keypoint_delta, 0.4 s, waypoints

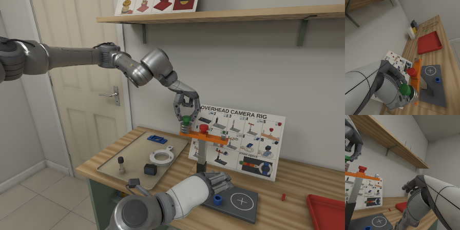R 91 399 417, 49 66 57, 76 -64 10, 104, tips 9 -10 133, 25 112 135, 6 113 135, -11 113 131. L 52 292 678, -1 100 0, -98 -1 -22, 27, tips 15 -27 134, 26 -70 135, 7 -70 135, -11 -44 69. Base. Camera 624, 0 38 92, 100 1 0

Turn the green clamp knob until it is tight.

R501500500t500500500i500500500m500500500r500500500 L500499500520501528481500472t500492498i499506498m500506498r500500495 B500500500
